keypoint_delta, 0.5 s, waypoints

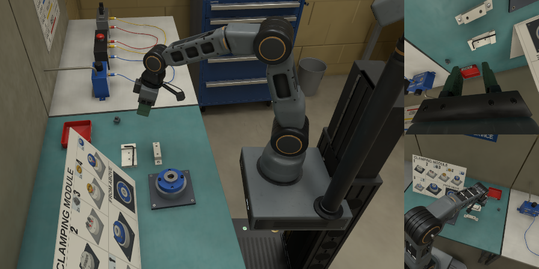R -159 710 886, -28 96 -2, 0 -2 -100, 41. Base. Camera 903, 3 68 73, 100 -4 0

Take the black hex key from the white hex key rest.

R446580529598503373509465424 B500500500
